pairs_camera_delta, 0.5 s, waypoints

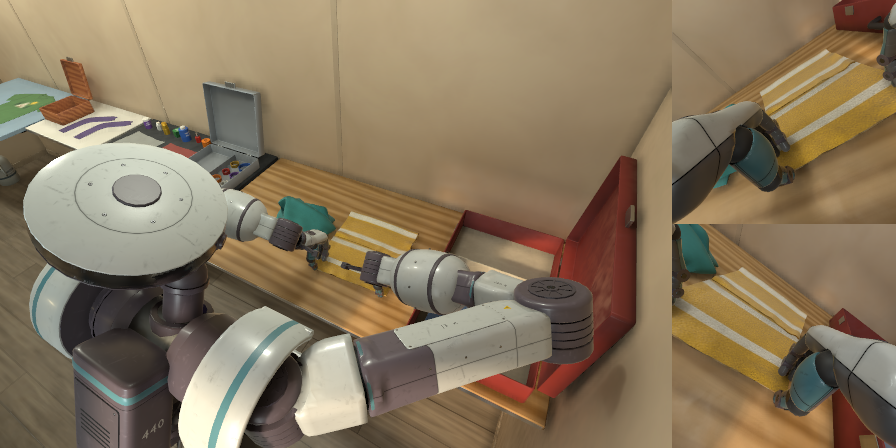R 157 208 1217, 4 74 67, 48 -60 64, 27, tips 21 34 153, 30 82 154, 6 82 154. L -62 131 1307, 5 74 67, -48 61 -63, 27, tips 21 -34 153, 30 -82 155, 6 -82 155. Base. Camera 1006, -4 -74 -67

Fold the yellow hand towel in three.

R: position x=+0 y=+5 z=+5 grip=-1 thumb thumb_x=+0 thumb_y=+0 thumb_z=+0 index index_x=+1 index_y=+0 index_z=+1 | L: position x=+1 y=+6 z=+6 thumb thumb_x=+0 thumb_y=-1 thumb_z=+0 index index_x=-1 index_y=+1 index_z=+0 | base forward=+0 left=+0 turn_left=+0.0
